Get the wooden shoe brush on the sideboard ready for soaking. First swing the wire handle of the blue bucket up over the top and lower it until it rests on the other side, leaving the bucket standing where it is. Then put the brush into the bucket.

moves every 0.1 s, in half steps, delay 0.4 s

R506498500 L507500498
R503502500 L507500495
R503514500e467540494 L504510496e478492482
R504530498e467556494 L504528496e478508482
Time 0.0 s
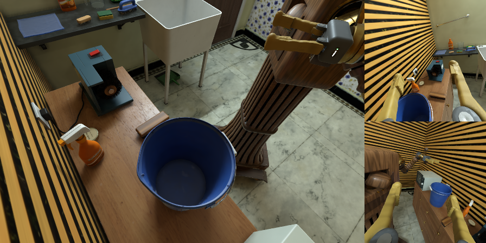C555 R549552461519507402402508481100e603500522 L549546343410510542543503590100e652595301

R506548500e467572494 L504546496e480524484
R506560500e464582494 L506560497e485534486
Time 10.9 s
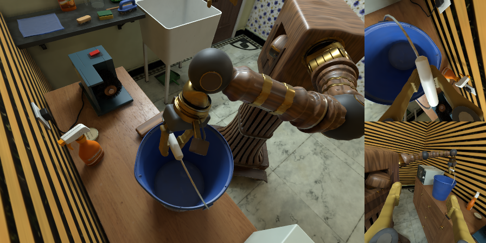C555 R549582461519507402402508481100e603530522 L500600298473594481414468461016e592566303

L461578480500500497522
L468576484
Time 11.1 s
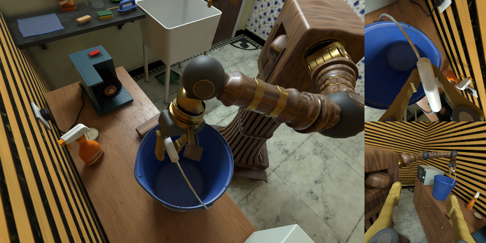C555 R550582461519507402402508481100e603530522 L497605296474595481413469462026e590567304

L474572487
L484566491500500500500
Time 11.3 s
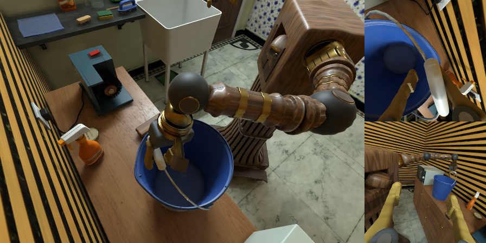C555 R549582461519507402402508481100e603530522 L492611293476595482412471462045e586568307

L493560496
L500554500
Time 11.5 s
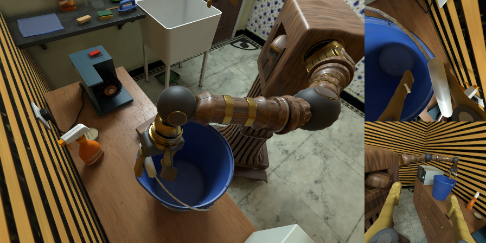C555 R549582461519507402402508481100e603530522 L488618291477596482412472462058e581569310

L504548501
L509542502
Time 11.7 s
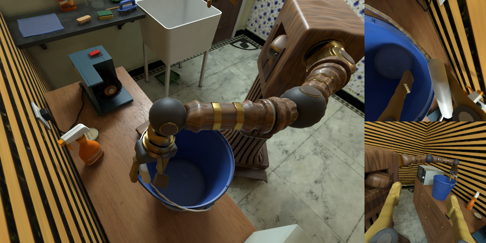C555 R549582461519507402402508481100e603530522 L485624290477596482412472462058e577572313

L510536504
L514532505
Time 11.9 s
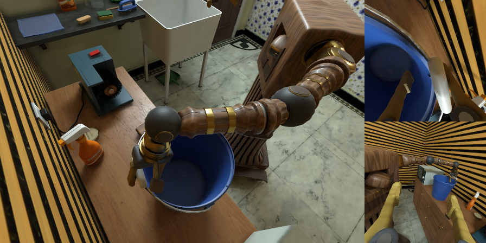C555 R549582461519507402402508481100e603530522 L483629289478596482412472462058e574575316

L514526505500500500522
L517518505
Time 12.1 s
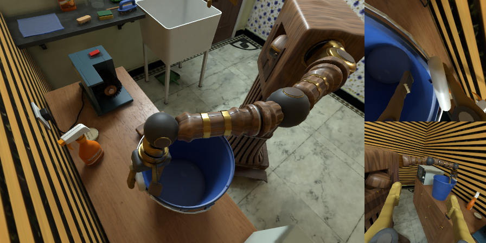C555 R549582461519507402402508481100e603530522 L483633289478596482412472462058e573577317

hold
hold
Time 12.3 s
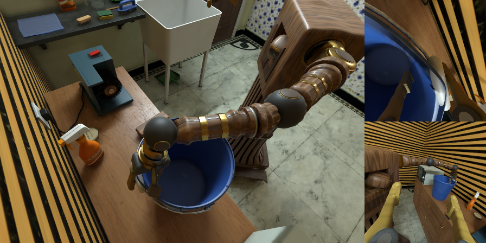C555 R549582461519507402402508481100e603530522 L482636289477596482412472462058e572578317

hold
hold
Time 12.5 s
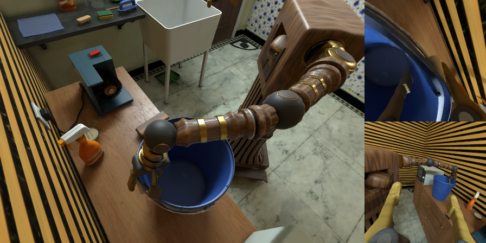C555 R549582461519507402402508481100e603530522 L482639289478596482412472462064e572580317

hold
hold
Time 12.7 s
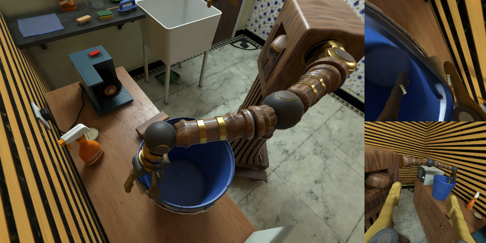C555 R549582461519507402402508481100e603530522 L482640289478596483412472462080e572580318

hold
L514494505
hold
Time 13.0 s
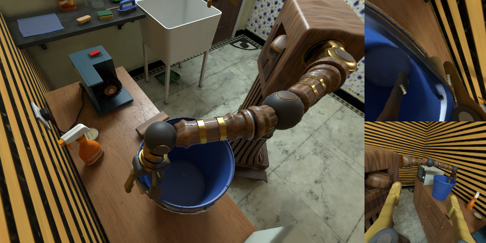C555 R549582461519507402402508481100e603530522 L482640289478596483412472462080e572580317

hold
L516496506
hold
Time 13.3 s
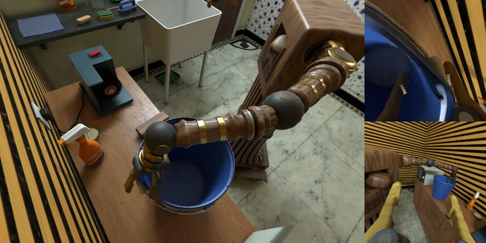C555 R549582461519507402402508481100e603530522 L482640289478596483412472462080e572580317

hold
hold
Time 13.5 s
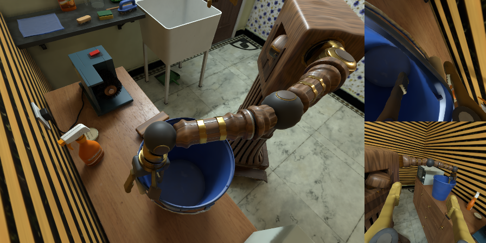C555 R549582461519507402402508481100e603530522 L482640289478596483412472462080e572580318

L522472509499500501500
L526448513
L533418517
L533402523
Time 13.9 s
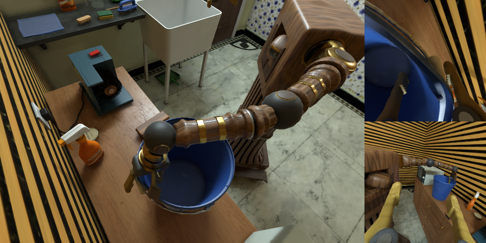C555 R549582461519507402402508481100e603530522 L482640289478596483412472462080e572580318

L530394538499502499500
L524394557496506499500
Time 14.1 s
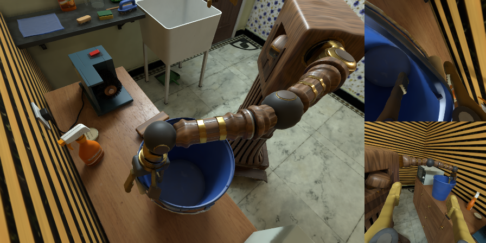C555 R549582461519507402402508481100e603530522 L482639289478596483412472462080e572580317

L511408586494514497500
L497426609490524496500
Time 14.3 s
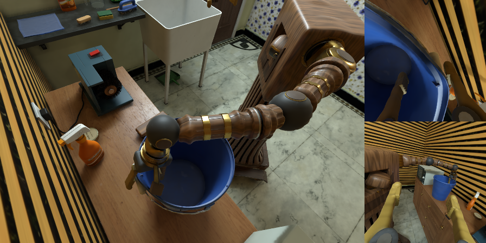C555 R549582461519507402402508481100e603530522 L484634290477596482412472462080e575577314

L487448627487534493500
L481466632484540491500
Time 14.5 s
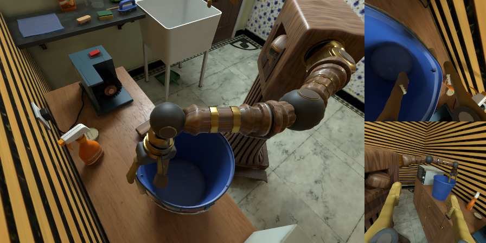C555 R549582461519507402402508481100e603530522 L486625292477596482412471462080e578573312

L483482631483544492500
L485494628483544492500
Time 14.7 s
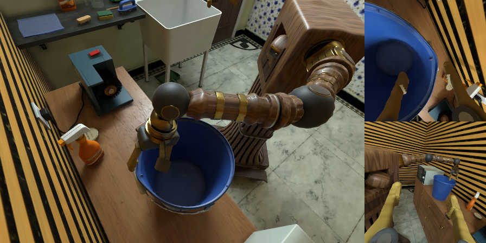C555 R549582461519507402402508481100e603530522 L486617298476595481411471465080e579569312

L488510619483546492500
L490524614483546492500
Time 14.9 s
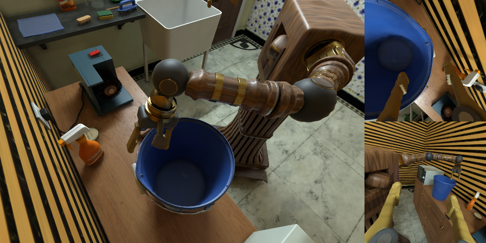C555 R550582461519507402402508481100e603530522 L485612308476595480408471474080e578566315

L496542605483546492500
L500554598483544492503
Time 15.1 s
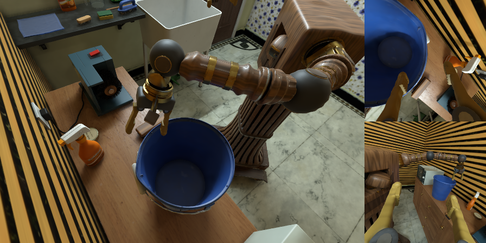C555 R549582461519507402402508481100e603530522 L483610319476595478405473487080e575563319

L502566589483544492500
L505576583483544492500e452544561
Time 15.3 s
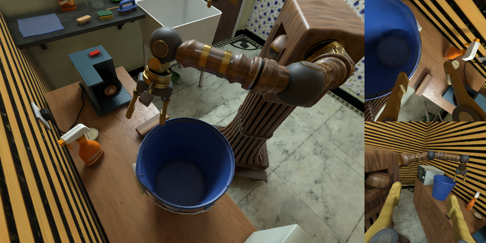C555 R550582461519507402402508481100e603530522 L481610329475594476403474501080e572562322

L507586578483546492500e454548558
L511594573483546492500
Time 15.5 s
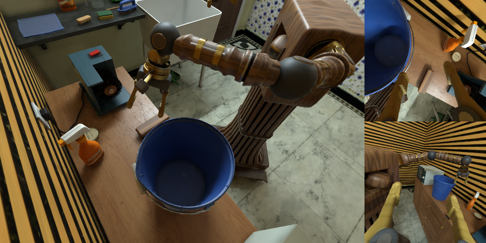C555 R549582461519507402402508481100e603530522 L480613338474593475404477515080e570562326

L513604569483546492500
L513612569483544492500
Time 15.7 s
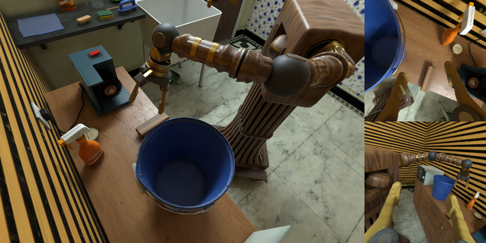C555 R550582461519507402402508481100e603530522 L480618346473593473406480528083e568563329

L510622563486542492500
L508626556487538493500
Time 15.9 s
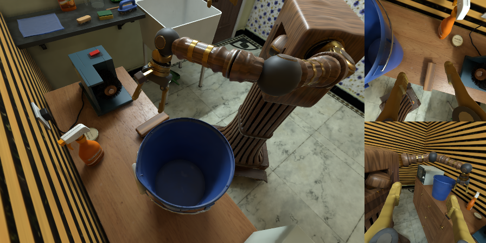C555 R549582461519507402402508481100e603530522 L479625353472592472410484541083e565566331

L501616537490528496500
L498596520494518497500
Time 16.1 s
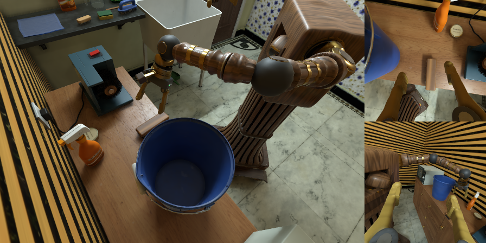C555 R549582461519507402402508481100e603530522 L480633359470591471416489553083e563568333

L499562507
L501530501
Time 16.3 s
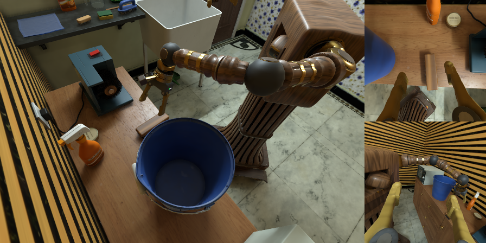C555 R549582461519507402402508481100e603530522 L480643364469590471423494563083e561572337

L504508498499502501500
hold
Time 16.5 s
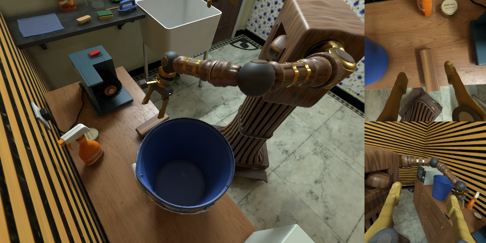C555 R549582461519507402402508481100e603530522 L480654368468590471429497571083e559577340

hold
L506496500
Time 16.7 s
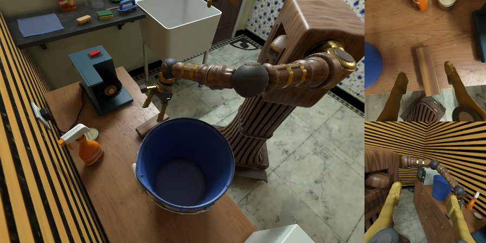C555 R549582461519507402402508481100e603530522 L480661369467590471431499573083e557580343

hold
hold
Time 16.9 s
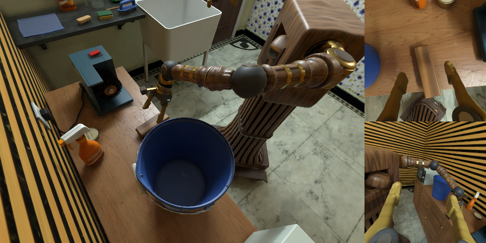C555 R549582461519507402402508481100e603530522 L479662369467590471432499573083e557581343

L504496498
hold
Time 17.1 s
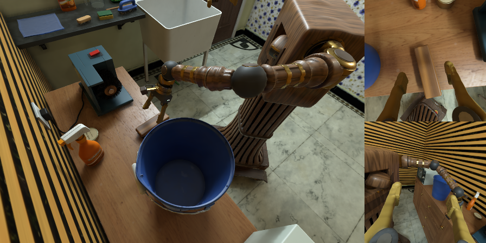C555 R549582461519507402402508481100e603530522 L479662369467590471432499573083e557581343

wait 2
L498520493
L489542485499500499500
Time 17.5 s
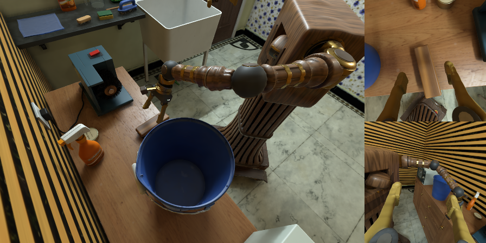C555 R549582461519507402402508481100e603530522 L479662369467590471432499573083e557581343

L483566477
L479572473499500499495
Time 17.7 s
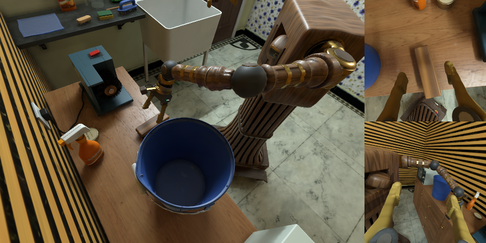C555 R549582461519507402402508481100e603530522 L479662369467590471432499573083e557581343

L483566477
L488554481500500500492
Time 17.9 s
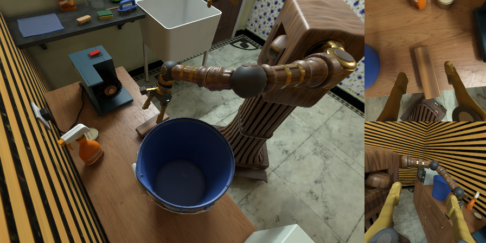C555 R550582461519507402402508481100e603530522 L479663369467590471432499574083e557581343

L492540485
L497532486
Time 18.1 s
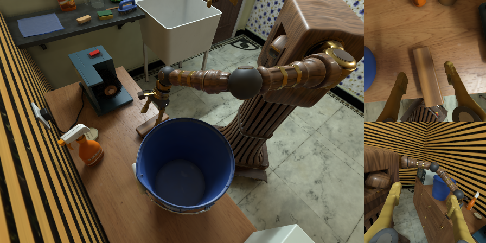C555 R549582461519507402402508481100e603530522 L477669367468590470432500573083e556585345

hold
L504506496
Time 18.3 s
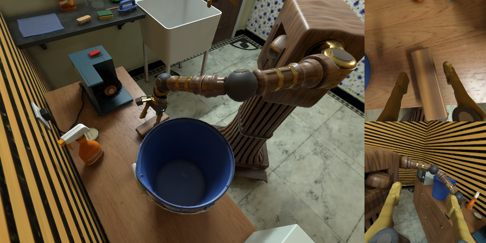C555 R549582461519507402402508481100e603530522 L475675365468590470432500573075e555589347

hold
L510496498499500501462
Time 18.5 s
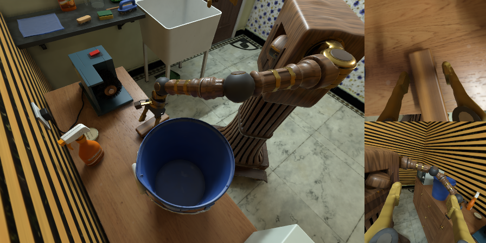C555 R549582461519507402402508481100e603530522 L473679364468590470432500573074e555593349

hold
L510494498
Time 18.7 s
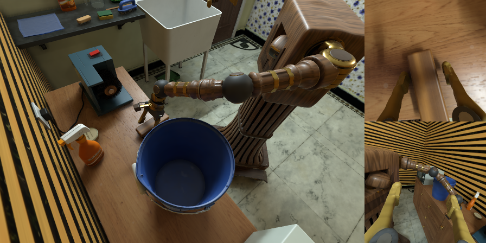C555 R549582461519507402402508481100e603530522 L473681363468590470432500573074e555595350

hold
hold
